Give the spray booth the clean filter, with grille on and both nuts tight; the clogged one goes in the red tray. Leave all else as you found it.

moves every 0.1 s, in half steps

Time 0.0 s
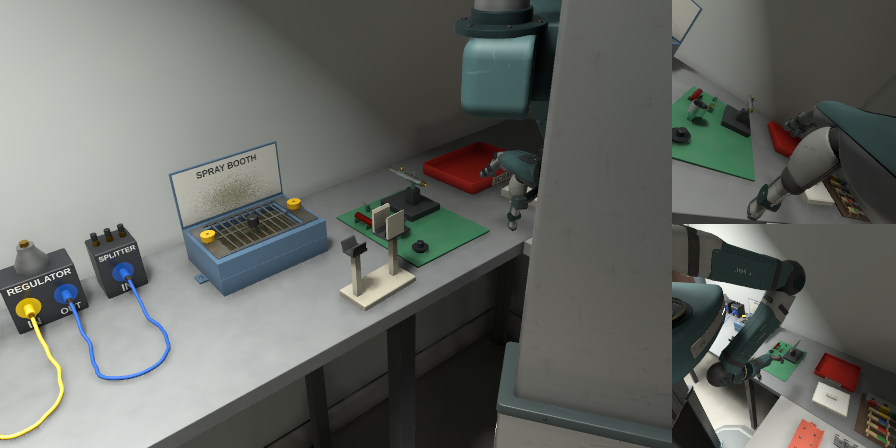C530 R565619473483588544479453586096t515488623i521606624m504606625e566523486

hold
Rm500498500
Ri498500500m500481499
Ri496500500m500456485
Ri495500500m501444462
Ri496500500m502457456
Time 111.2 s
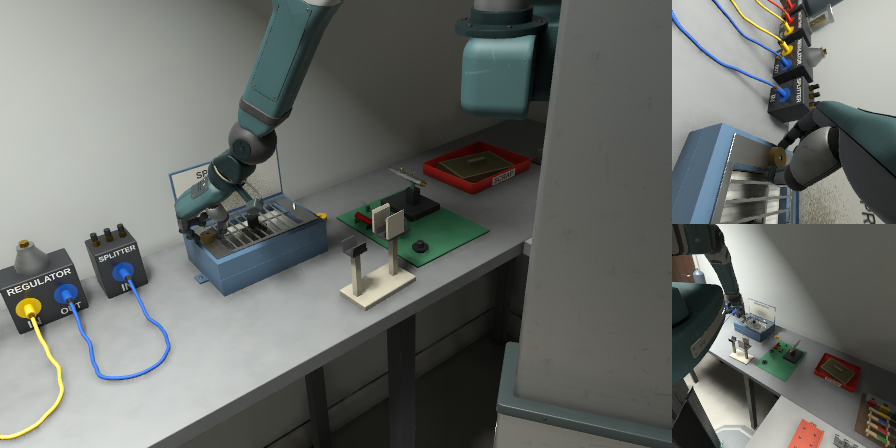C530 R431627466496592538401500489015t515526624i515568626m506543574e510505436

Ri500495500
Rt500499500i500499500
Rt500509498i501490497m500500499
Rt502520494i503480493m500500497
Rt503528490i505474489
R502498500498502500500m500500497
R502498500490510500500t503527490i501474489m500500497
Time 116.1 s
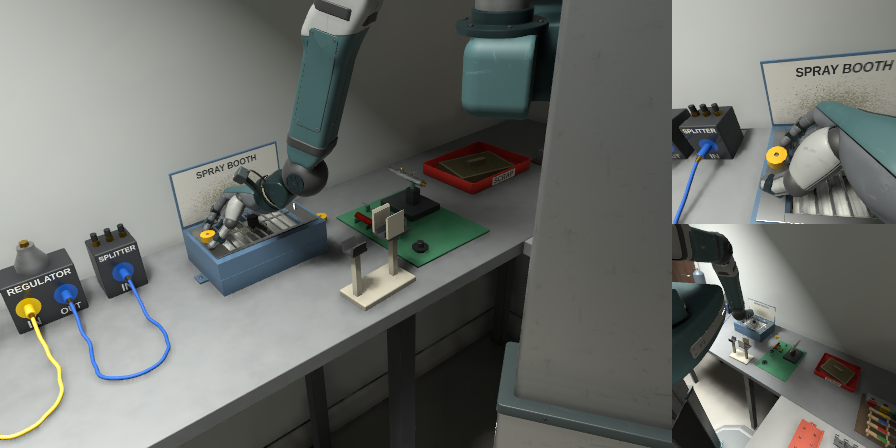C530 R432627467433569473463500593030t515515624i515576625m507544574e512513441

Rt500505500
Rt500504500
hold
hold
hold
R496496500513484476500t500503499i500497499
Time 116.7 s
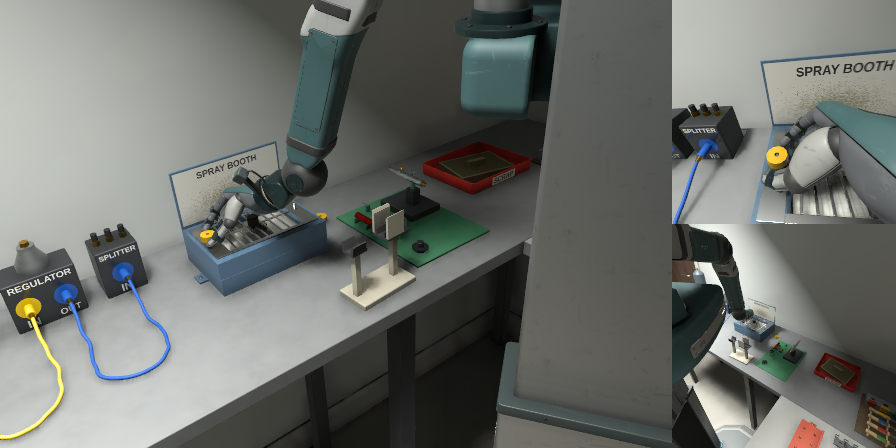C530 R432627467433569473463500593025t515520625i515576625m507544574e512513441

R492492502524468453500t500511498i501489498m500500498
R490492500530458447500t501520496i502480496m500500497
R490494498530454453500t502523494i503477494m500500497
R490494498531452461500t499493502i499507502m500500502
R492494496531450467500t498490501i499509502m500500502
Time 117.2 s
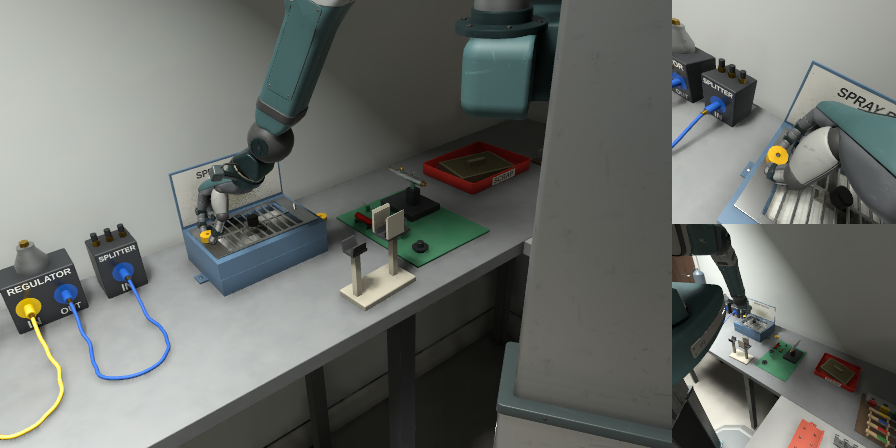C530 R432627467472593477435500576010t517529623i516565624m507544571e511505441

R492496494533448473500t497490501i499511502
R492498494533446477500t498494500i499505500m500500501
R496500492535446481500t499500500i499500500
R498500492536446485500t500502500i500498500
R498500492536446489500
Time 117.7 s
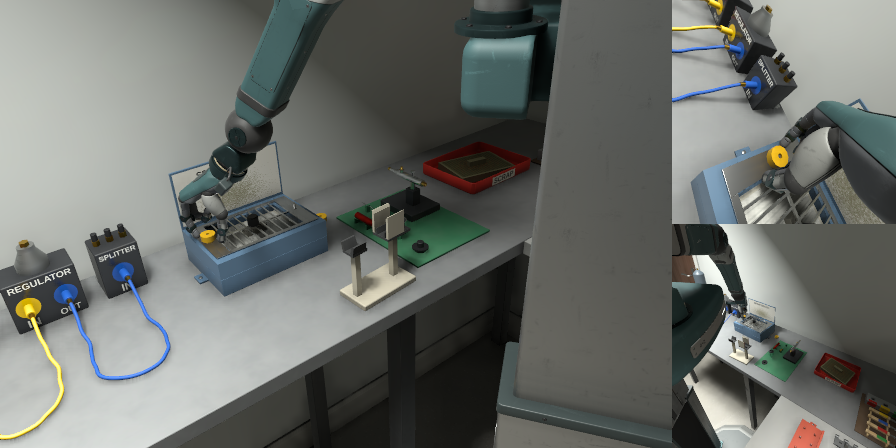C530 R431627467500600501407500536024t515519625i515574625m507543574e510505438

R498500492538446491500
R502502490542446495500
R504502492540452499500t500505500i500494500
R502500494526470501500
Rt500505500i500494500
